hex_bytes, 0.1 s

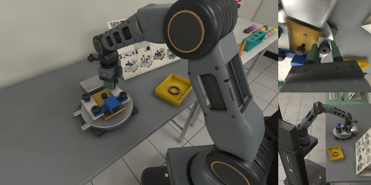R -112 431 480, -1 100 0, 34 0 94, 36. Base. Camera 529, 1 71 70, 100 -2 0

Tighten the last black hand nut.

7FA80076B80180074D306800800800
